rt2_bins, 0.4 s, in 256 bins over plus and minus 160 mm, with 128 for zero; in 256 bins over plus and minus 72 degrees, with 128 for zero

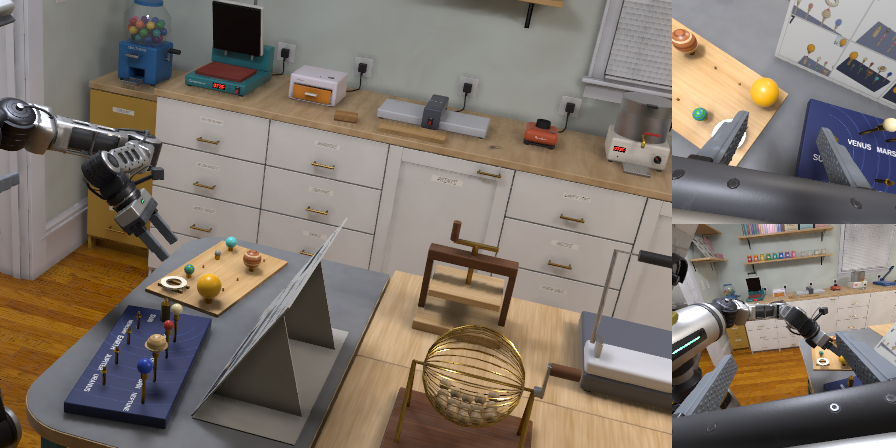R 372 -97 1257, -26 96 -7, 95 27 13, 110. L 445 294 1029, 60 35 -72, 51 -86 1, 76. Camera 1536 -968 1826, -45 81 -39, 84 53 13

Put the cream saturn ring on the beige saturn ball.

0 128 128 128 128 128 128 0 97 169 85 128 128 136 78
